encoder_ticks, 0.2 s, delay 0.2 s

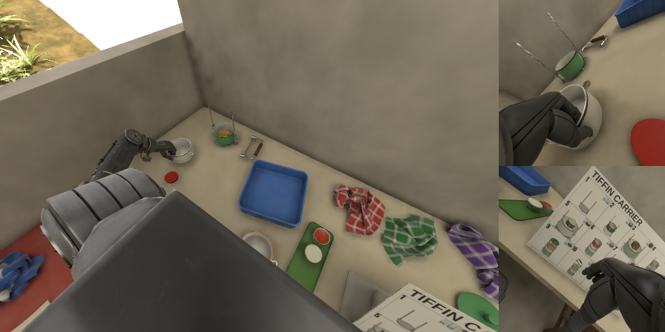R joints 27 117 -133 133 -88 -46 150, 59 -399 917, 0 0 -100, 100 0 0, 81, tips 13 -10 103, 18 89 104, 3 90 105, -11 90 102, -24 88 86. L joints -23 47 37 66 86 -61 -65, 301 626 841, 0 0 -100, -98 19 0, 0, tips 16 -33 104, 18 -44 106, 2 -40 104, -10 -39 102, -22 -43 91. Torso joints 814. Base. Head 35 55. Camera 109 42 1474, 47 33 -82, 57 -82 0
2358,3380,534,3562,1052,1521,3751,81,13,-10,103,18,89,104,3,90,105,-11,90,102,-24,88,86,1786,2587,2464,2799,3024,1358,1307,0,16,-33,104,18,-44,106,2,-40,104,-10,-39,102,-22,-43,91,814,0,0,2048,2446,2674

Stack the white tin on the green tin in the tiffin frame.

2358,3380,534,3562,1052,1521,3751,81,13,-10,103,18,89,104,3,90,105,-11,90,102,-24,88,86,1777,2590,2470,2813,3023,1354,1320,0,14,-61,89,16,-24,96,4,-35,101,-10,-36,101,-23,-43,91,814,0,0,2048,2445,2674
